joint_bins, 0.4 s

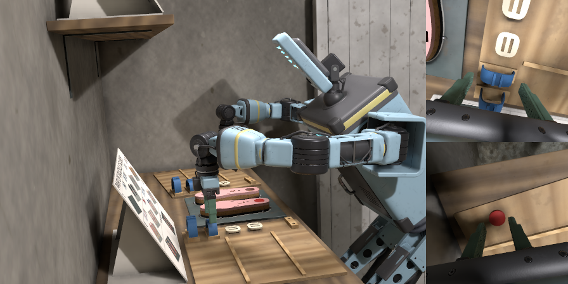R joints 110 89 -72 102 91 -94 9, 421 -544 55, 0 0 -100, -7 100 0, 41. L joints 130 32 -93 77 95 -91 45, 614 203 72, 0 0 -100, 0 100 0, 82. Torso joints 306. Base. Camera 793 1574 559, -14 -97 -19, -99 16 -6

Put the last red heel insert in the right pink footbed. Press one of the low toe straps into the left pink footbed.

120 128 122 130 123 142 127 94 123 128 119 130 126 141 129 190 128 128 128 128
